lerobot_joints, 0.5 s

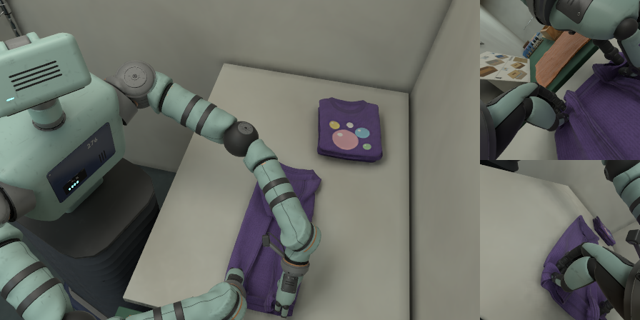R joints 74 28 -59 68 124 -82 -38, 521 8 14, 0 0 -100, -28 96 0, 2, tips 13 35 101, 17 50 104, 4 49 104. L joints 80 28 -66 49 120 -62 -28, 639 44 15, 0 -2 -100, -35 94 -2, 1, tips 12 -33 103, 18 -47 105, 4 -47 104. Torso joints 222. Base. Camera 736 -298 1018, -33 52 -79, 84 54 0
{"right_j1.pos": 73.8, "right_j2.pos": 27.6, "right_j3.pos": -59.5, "right_j4.pos": 67.7, "right_j5.pos": 124.0, "right_j6.pos": -82.2, "right_j7.pos": -38.4, "right_grip.pos": 2, "right_thumb_x.pos": 13.4, "right_thumb_y.pos": 35.2, "right_thumb_z.pos": 101.5, "right_index_x.pos": 16.6, "right_index_y.pos": 49.6, "right_index_z.pos": 104.1, "right_middle_x.pos": 3.9, "right_middle_y.pos": 49.4, "right_middle_z.pos": 103.7, "left_j1.pos": 79.8, "left_j2.pos": 28.5, "left_j3.pos": -66.0, "left_j4.pos": 48.5, "left_j5.pos": 120.2, "left_j6.pos": -62.1, "left_j7.pos": -28.4, "left_grip.pos": 1, "left_thumb_x.pos": 12.4, "left_thumb_y.pos": -33.5, "left_thumb_z.pos": 103.1, "left_index_x.pos": 18.1, "left_index_y.pos": -46.9, "left_index_z.pos": 104.6, "left_middle_x.pos": 3.9, "left_middle_y.pos": -46.9, "left_middle_z.pos": 103.9, "t1.pos": 222.5, "forward.pos": 0.0, "left.pos": 0.0, "turn_left.pos": 0.0}

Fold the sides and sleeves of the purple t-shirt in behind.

{"right_j1.pos": 73.8, "right_j2.pos": 27.2, "right_j3.pos": -59.6, "right_j4.pos": 67.2, "right_j5.pos": 123.8, "right_j6.pos": -82.1, "right_j7.pos": -38.5, "right_grip.pos": 0, "right_thumb_x.pos": 15.5, "right_thumb_y.pos": 54.2, "right_thumb_z.pos": 92.5, "right_index_x.pos": 16.9, "right_index_y.pos": 33.5, "right_index_z.pos": 97.3, "right_middle_x.pos": 4.2, "right_middle_y.pos": 43.3, "right_middle_z.pos": 100.9, "left_j1.pos": 79.6, "left_j2.pos": 28.1, "left_j3.pos": -66.0, "left_j4.pos": 47.7, "left_j5.pos": 120.2, "left_j6.pos": -62.2, "left_j7.pos": -28.9, "left_grip.pos": 0, "left_thumb_x.pos": 16.0, "left_thumb_y.pos": -57.7, "left_thumb_z.pos": 91.0, "left_index_x.pos": 16.4, "left_index_y.pos": -31.1, "left_index_z.pos": 97.5, "left_middle_x.pos": 4.1, "left_middle_y.pos": -39.7, "left_middle_z.pos": 100.8, "t1.pos": 221.9, "forward.pos": 0.0, "left.pos": 0.0, "turn_left.pos": 0.0}
